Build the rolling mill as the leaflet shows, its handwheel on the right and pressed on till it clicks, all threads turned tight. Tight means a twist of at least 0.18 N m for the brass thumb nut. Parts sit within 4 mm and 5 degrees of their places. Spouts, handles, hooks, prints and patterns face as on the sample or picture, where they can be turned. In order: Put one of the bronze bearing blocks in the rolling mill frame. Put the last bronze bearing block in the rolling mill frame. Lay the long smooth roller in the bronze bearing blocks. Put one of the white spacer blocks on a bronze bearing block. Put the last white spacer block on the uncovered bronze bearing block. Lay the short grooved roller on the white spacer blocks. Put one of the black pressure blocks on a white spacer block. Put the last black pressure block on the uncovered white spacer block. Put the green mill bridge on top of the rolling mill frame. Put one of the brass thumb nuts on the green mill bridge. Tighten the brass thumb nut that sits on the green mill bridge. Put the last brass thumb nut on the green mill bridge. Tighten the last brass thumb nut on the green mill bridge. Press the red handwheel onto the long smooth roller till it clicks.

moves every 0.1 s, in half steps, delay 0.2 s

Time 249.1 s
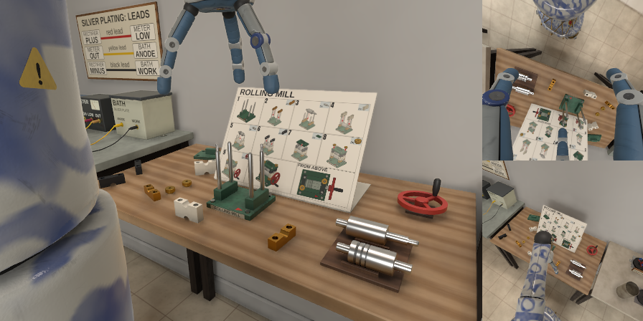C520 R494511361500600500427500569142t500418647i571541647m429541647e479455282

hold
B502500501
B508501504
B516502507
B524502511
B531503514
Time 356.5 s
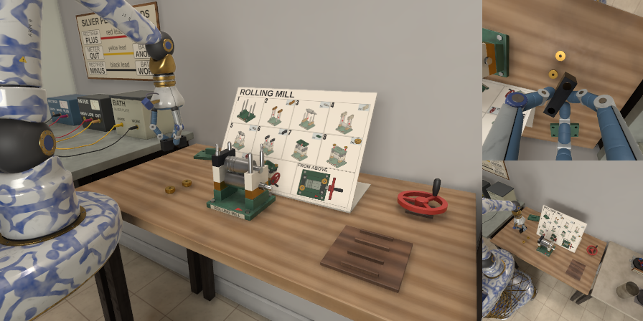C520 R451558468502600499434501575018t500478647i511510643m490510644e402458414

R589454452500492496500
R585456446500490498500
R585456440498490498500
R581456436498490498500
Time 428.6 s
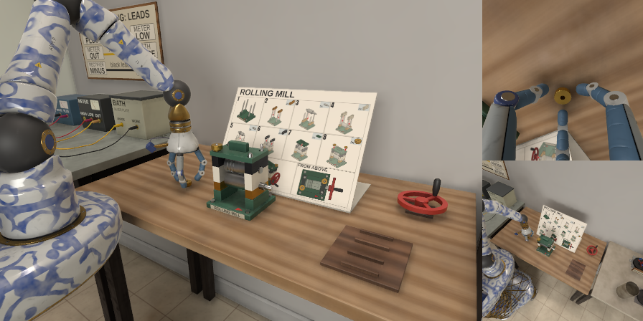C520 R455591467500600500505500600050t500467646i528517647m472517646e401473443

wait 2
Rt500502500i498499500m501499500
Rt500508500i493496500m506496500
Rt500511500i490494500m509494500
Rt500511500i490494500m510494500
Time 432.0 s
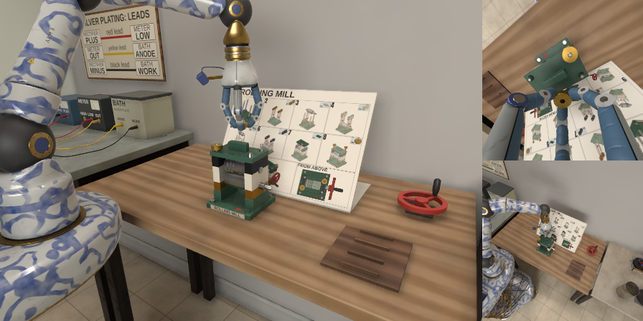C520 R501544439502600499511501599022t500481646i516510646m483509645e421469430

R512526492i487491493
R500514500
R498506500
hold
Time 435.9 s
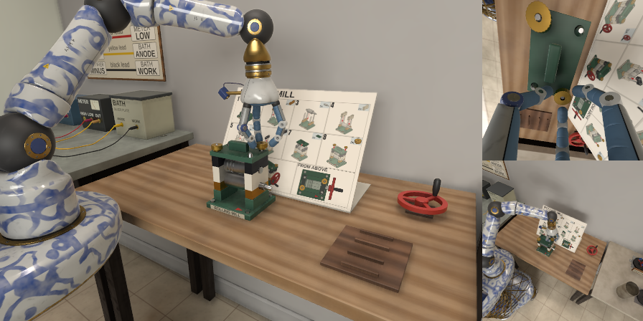C520 R511553433502600498577500563036t500474646i523513646m477513646e429478439

hold
Rt500499500
hold
hold
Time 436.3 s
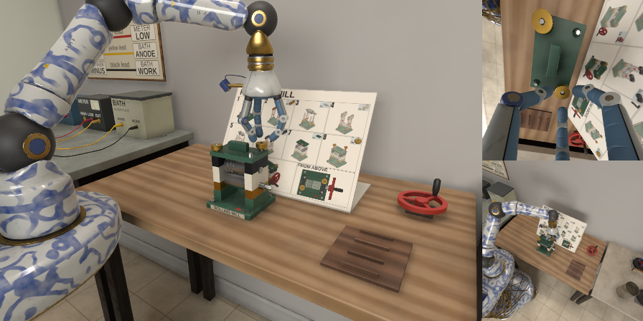C520 R511550433500600499577501563037t500473646i523513646m477513646e431477437

hold
hold
R500502500
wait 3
R500498500502478500500t500504500i496498500m504498500
R498498500504456500500t500510500i491495500m509495500e498490486
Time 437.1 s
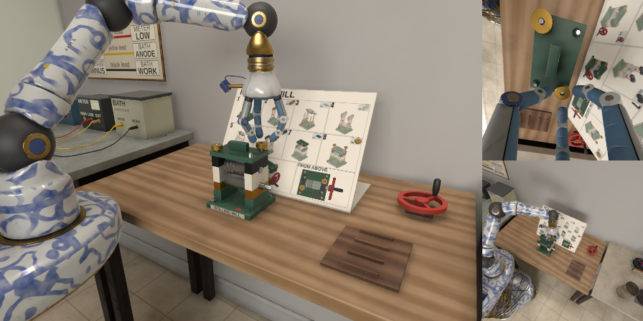C520 R511550433500600499577501563037t500473646i523513646m477513646e431478437

R498500498504446500500t500511500i490495500m510494500
R498500500502446500500t500511500i490494500m510494500
R500500500500446498500t500501500i497499499m503499499
R500500500500446498500t500505498i492495496m508496496
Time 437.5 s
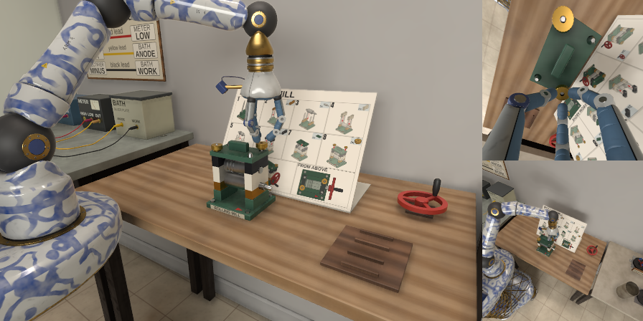C520 R510550433499600502554499584018t500483646i515509647m485508647e431476435

R500500500500446500500t500503500i497498500m503498500e502494490
R500500500500448500500t500503499i497498499m503498499
R500500500500446498500t500506497i493496496m507496496
R500498500500446498500t500501501i500500501m500500501
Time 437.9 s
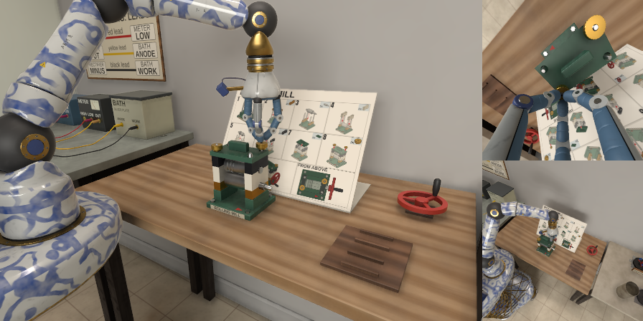C520 R511550433499600502518499598005t500488646i509505645m491505645e431474432

R500500500500448500500t500501500i498499499m502499499
R500500500500446500500i498499499m502499499
R500500500500446498500t500499501i501501501m499501501e500496492
R500500500500446498500t500504499i495498498m505498498
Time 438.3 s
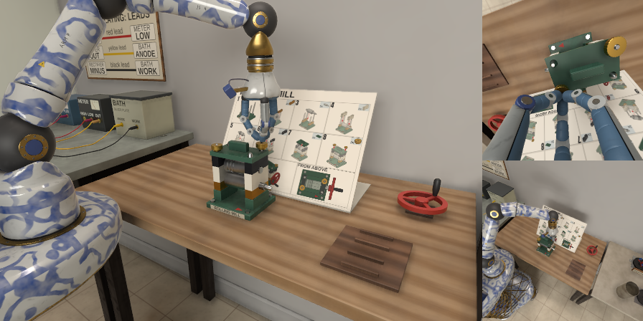C520 R511550433499600502479498598002t500490645i507504645m493504645e431472429

R500500502500446500500t500509496i489494494m510494494
R500502500500452500500t500499500i500500501m500500501
R500510500500484500500t500498502i503502502m497502502
R500516500500524500500
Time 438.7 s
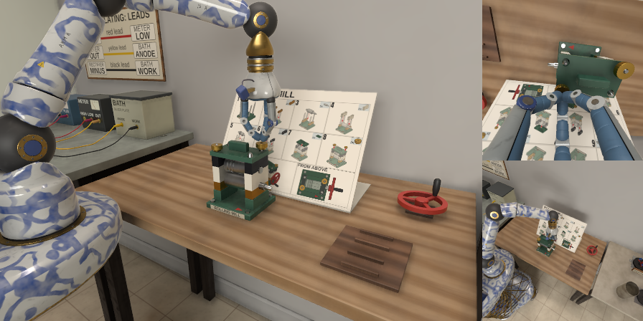C520 R511550433499600502442498582000t500492645i506503644m494503644e432471426

R500512500500564500500
R498512500500592502500e497514528
R498512502500604502500t500498501e497518534
R498512502500606502500t500497501i502500501m499500501e499520534
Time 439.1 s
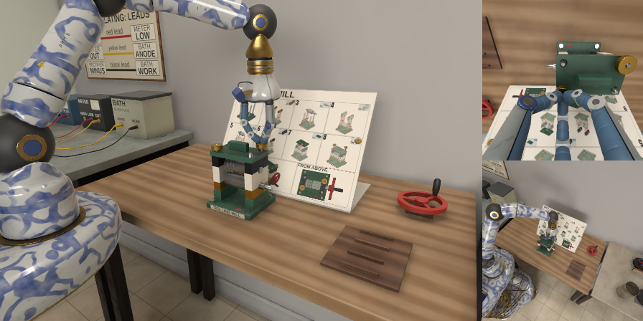C520 R511551433500600501464499593002t500491646i508505646m492505646e432471427

R498510502500606502500e499520532
R500510502500608504500t500497502e501522532
R500510500500608502500t500497502i503501502e501524532
R498510500500608502500t500496502m498501502e499524532
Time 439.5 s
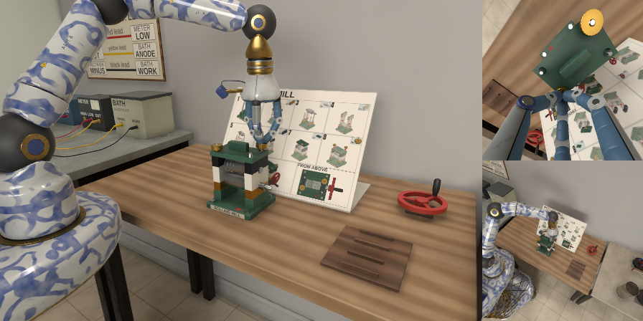C520 R511551433500600501538499592002t500491646i508505646m492505646e431475433

R498510502502606502500e501526530
R500510502502608502500m497501502e501526532
R498510502500608502500t500496502e503528532
R498510502500606502500t500496502i503502502e503528530
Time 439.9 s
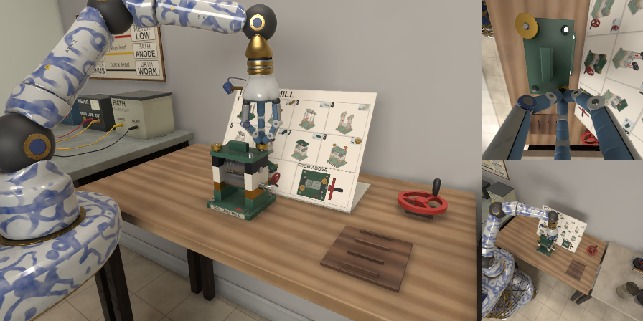C520 R511551433500600502592499539002t500491646i508504646m492504646e430479439

R500510502500606502500e503530528
R500510502500608502500t500495502m496502502e505532528
R500510502500606502500i503503502e505532528
R500510502500608502500i504503502e505534526
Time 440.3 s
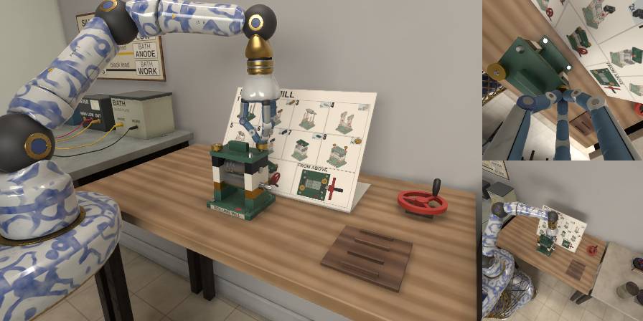C520 R511551433500600501593500464003t500490646i508504646m492504646e431484445

R500510502500606502500t500496502m496502502e504532524
R500510502500606500500m495502502e504532524
R502510500500606500500i504504502e504532522
R502510500502608502500e506534520
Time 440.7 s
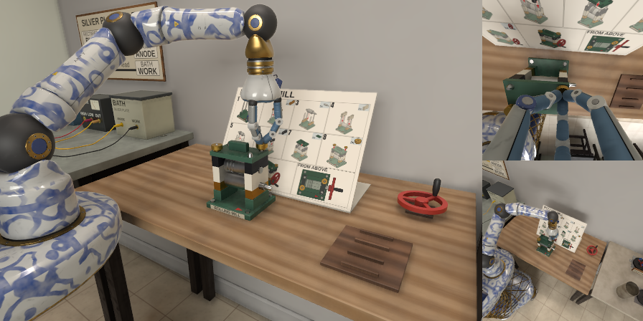C520 R510551433500600501542501409003t500490646i508504646m492505646e432491450

R502510500502608502500m495503502e508534518
R502510500500606502500e506532518
R502510500498606502500t500496503e506532516
R502508500500604502500i505503503e506530514
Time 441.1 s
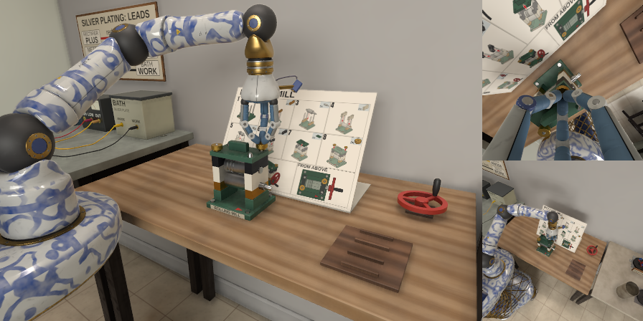C520 R510552433500600502467502406004t500490646i508505646m491505646e433497454

R502498500500580502500m496502503e506520508
R500488500500554502500t500495502
R500488500500528500500t500496501m499500500
Rt500502499i498499499m503498499
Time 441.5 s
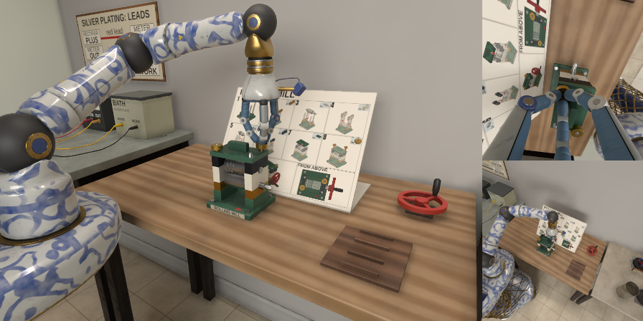C520 R511551433500600502417500445011t500487649i511507648m488507648e434501456

Rt500503498i497498498m504498498
Rt500504498i497498498
R500500498500492500500
R500500500498454500500
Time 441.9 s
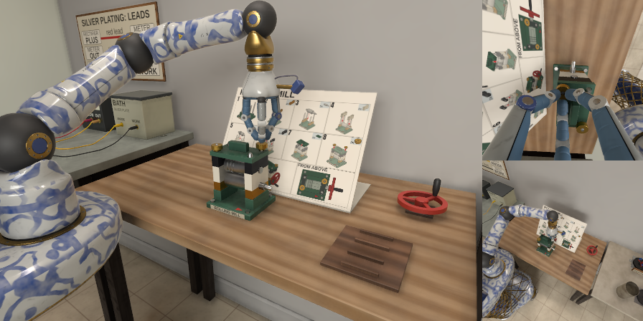C520 R510550434500600502413501451008t500488647i511506647m490506647e434501456

R500500500498414500500i499499500e496484492
R500500500500394498500
R500500500500388498500e492474488
R500500500500388498500
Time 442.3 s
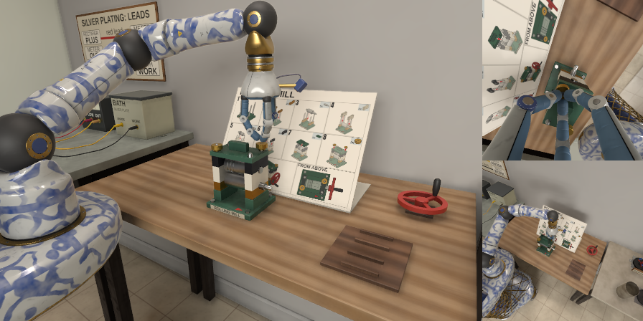C520 R510550433499600501440500420005t500490647i509506647m491505647e434499455

R500502500500388498500
R500500498500388498500e494470482
R500498500500390498500
R500500502500388500500
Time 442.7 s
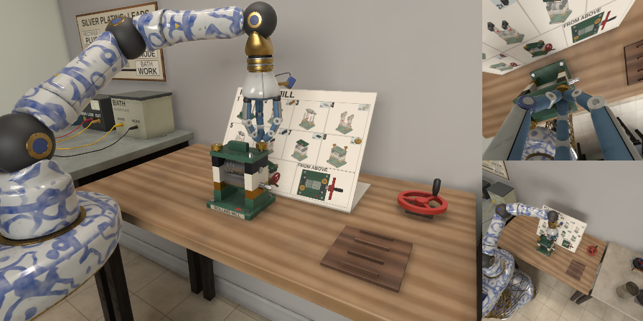C520 R511550433500600502518502402005t500490647i509505647m491505647e432493451

R500500500500388500500e496472478
R500500500500390498500
R500502500500388498500
R498500500500390498500e495474474
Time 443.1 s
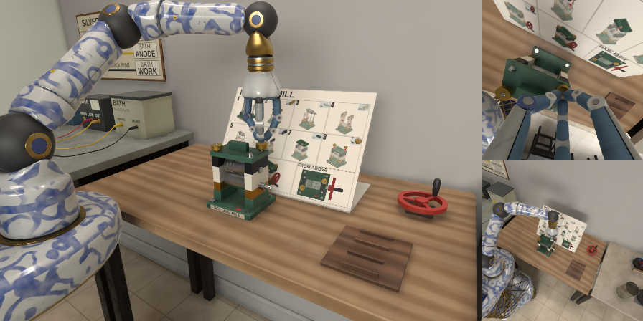C520 R511550433499600502584501446005t500490647i509505647m491505647e431487447

R500500500500388498500
R500500500498388498500
R500498498498388498500e499476472
R498500500500390500500
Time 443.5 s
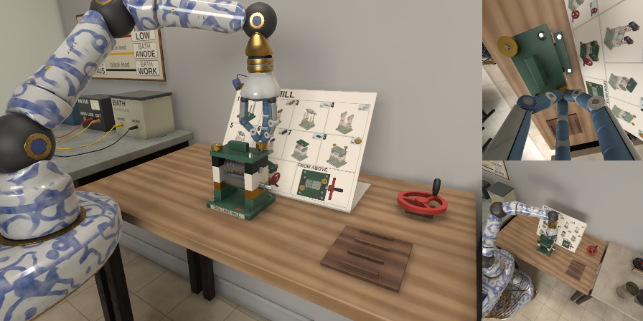C520 R511550434500600502597500524005t500490647i509505647m491505647e430481441

R500500502500388500500
R500500500500388498500e501482472
R500500500500388498500
R500500500500390498500
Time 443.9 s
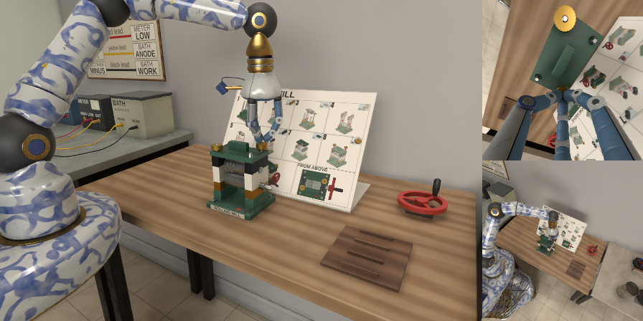C520 R511550433500600501548499588005t500490647i509505647m491505647e431476434

R500500500500390498500e503484474
R498500500500388500500
R500502502500400500500
R500508500500450500500
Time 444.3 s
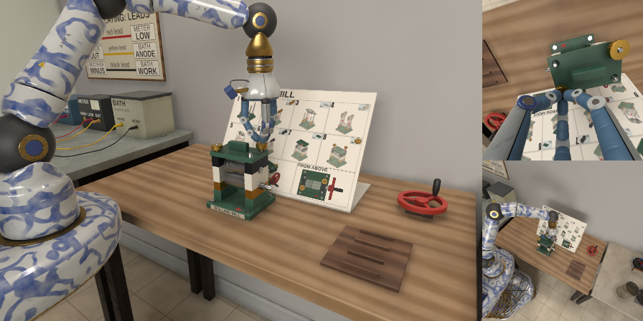C520 R510550433500600501469499595005t500490647i509505647m491505647e431472428

R500516500500510500500
R500514500500562500500e498510522
R500512500500592502500e497514530
R500512500500604502500e497518532
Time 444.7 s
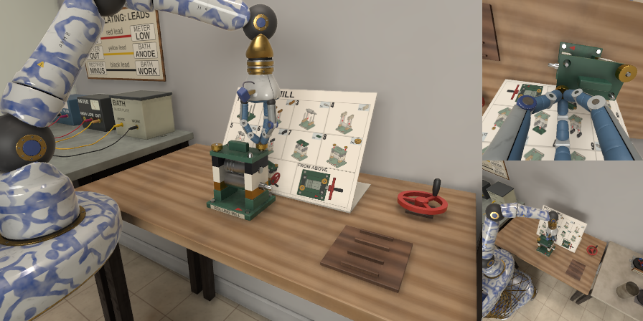C520 R511551433500600501449499586005t500490646i509505647m491505647e432471426

R500512500500608502500t500499500e497520532
R500512500500608502500e497520532
R500512500500608502500e499522532
R500512500500608502500e499524532
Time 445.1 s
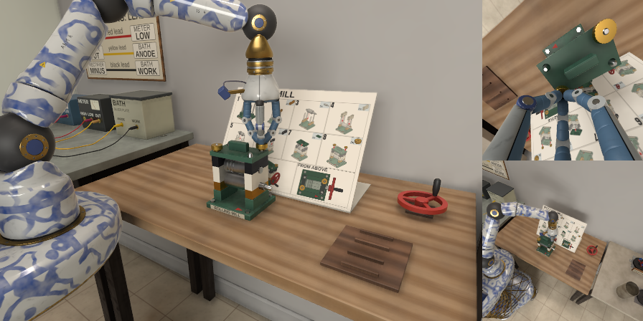C520 R511551433500600502520498598005t500490646i509505647m491506647e431474431

R500512500500608502500t500499501i500501500e501524532
R500512500500608502500e501526534
R498512500500608502500m499499500e501528534
R498512500500608502500e503530532
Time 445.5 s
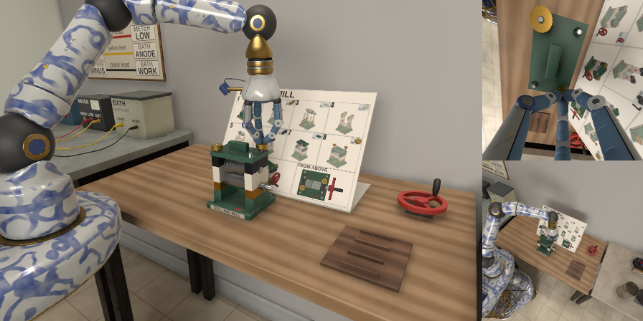C520 R511551433500600502583499556005t500490646i509505646m492506646e431478437

R500512500500608502500e503530530
R500510500500608502500m499498501e505530530
R500510500500606502500e505532530
R500510500500606502500e505532528
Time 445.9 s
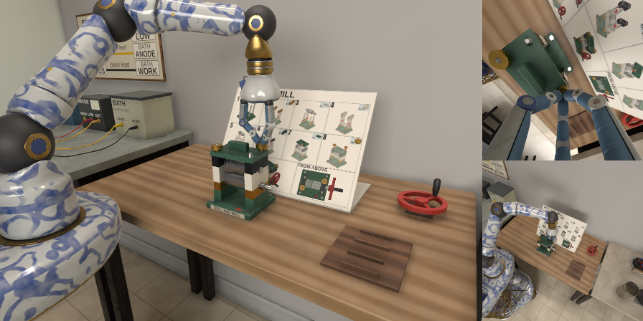C520 R510552433500600501598500482004t500491646i509505646m492506646e430483444

R500510502500610502500t500498502i499501501e505534526
R500510502500608502500m498499501e505534526
R500510502500608500500i499502501e504534524
R502510500500608500500t500497501m498499501e504534522
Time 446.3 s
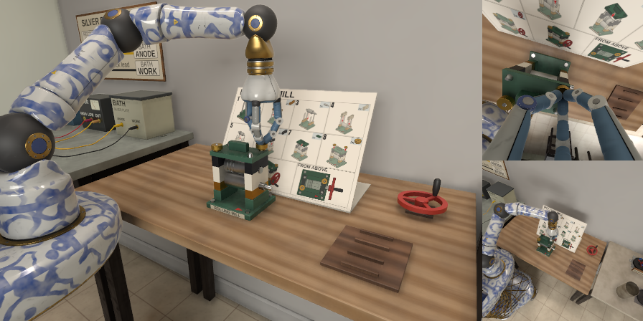C520 R510552433500600501558501419004t500490647i509505646m492505646e431489449

R502510500500608502500m498499501e506534520
R502510500500608502500e508534520
R502510502500606502500e506532518
R502510502500606500500m498500501e506532518
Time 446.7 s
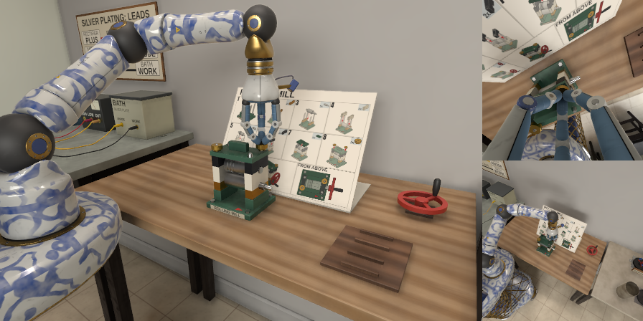C520 R510552433500600501485501401004t500490647i508504646m491504647e433495453

R502508502500604500500i501503501e506532516
R502498502500582500500m498500501e506520508
R502488500500556502500m498500501
R500488500500528500500i501501500m499500500
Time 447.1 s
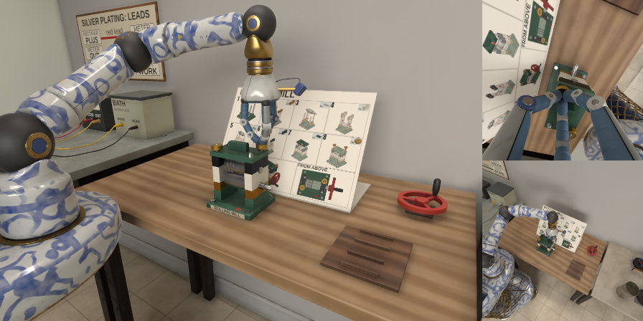C520 R510552433500600501423501437004t500490647i508505647m491505647e434501456

Rt500501499i500499499m501501499
Rt500502499
Ri500499500
R500500500500492500500
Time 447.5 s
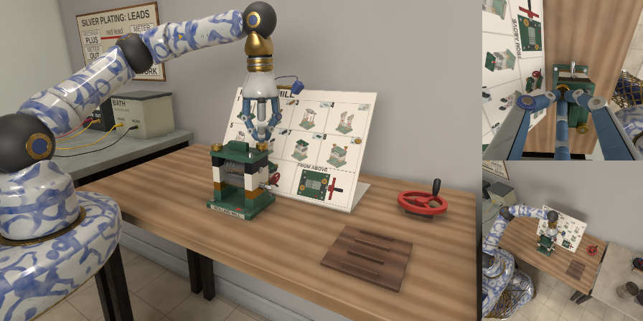C520 R510550433500600501413500452006t500488647i509506647m490505647e434502456

R500500500500454500500
R500500500500414500500e496482492
R500498498500394498500
R500500500500390498500e492474488
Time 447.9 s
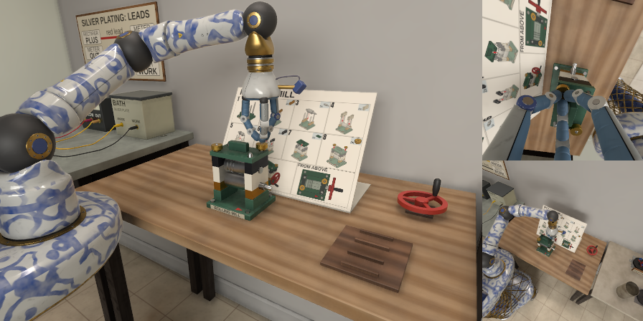C520 R510550434499600501426500433005t500490647i509506647m491505646e434500455

R500500500500386498500
R500500500500388498500
R500500500500388498500e494472482
R500500500500390498500
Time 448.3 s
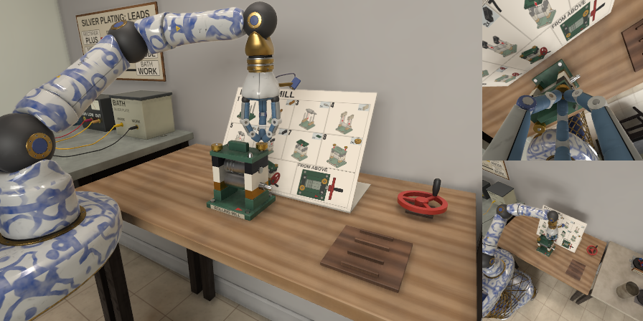C520 R511550434500600502498502400005t500490647i509506647m491505646e433495453

R500500500498388498500
R498500500500390498500e496470478
R500500500500388500500
R500500500500388500500e500474476
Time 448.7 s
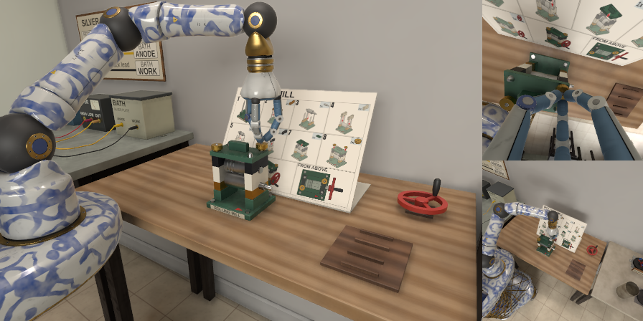C520 R510550433500600501571501430005t500490647i509506647m491505646e431488448

R500500500500388498500
R500500500500388498500
R500500500500388498500e499476472
R500500500500388498500
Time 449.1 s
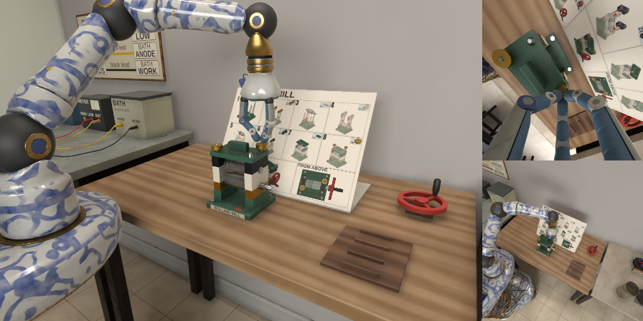C520 R511550433500600502600500504005t500490647i509506647m491505646e431482443

R498500500500390498500
R500500500500390498500e501478472
R500500500500390498500
R500500502498388498500
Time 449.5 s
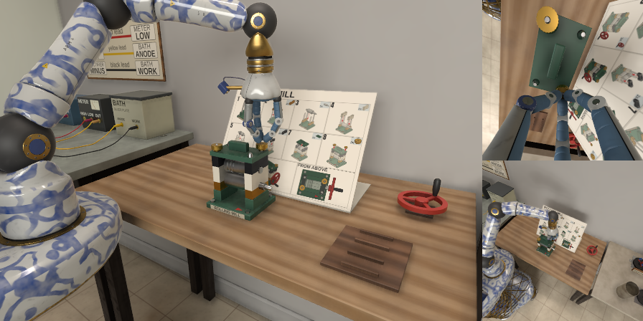C520 R510550433500600502565499576005t500490647i509506647m491505646e430477436

R500500500498390498500e503486472
R500500500500390500500
R500500500500390500500
R500500500500398498500e502488478
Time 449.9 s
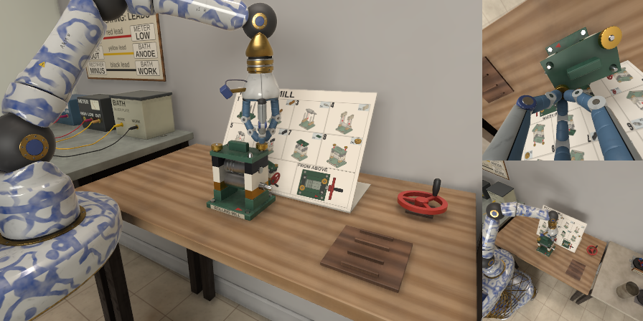C520 R511551433500600501489499599005t500490647i509506647m491505646e431473430

R498508500500450498500
R498516502500510500500
R500514500500560502500
R500512500500590502500
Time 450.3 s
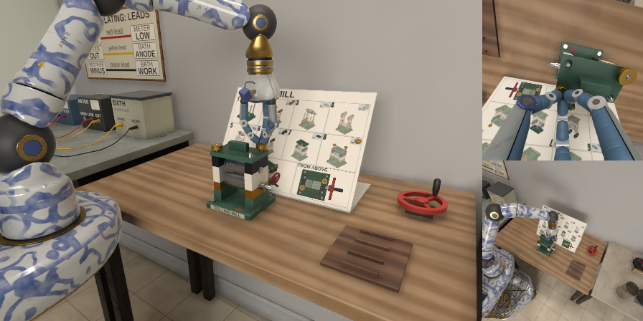C520 R510551433500600501441499581005t500490646i509506647m491505646e432471426

R500512500500604502500i500499500e497518532
R500512500500608502500e497520536
R500512500500608502500t500499501e499520534
R500512500500608502500i501499501m500499501e499522532
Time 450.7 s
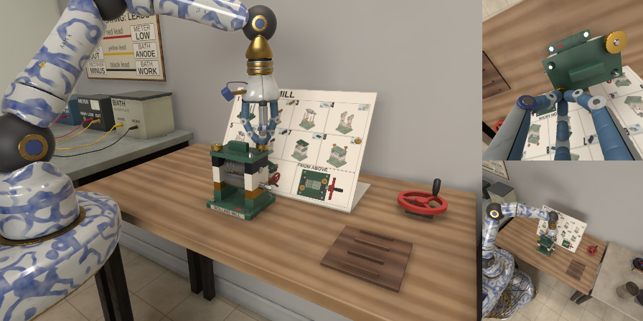C520 R510552433500600501501499600005t500491646i509506646m491506646e431473430

R500512500500608502500t500498501e499524532
R500512500500608502500m500499501e499524532
R500512500500606502500e501526532
R498512500500606502500t500498501e501528532
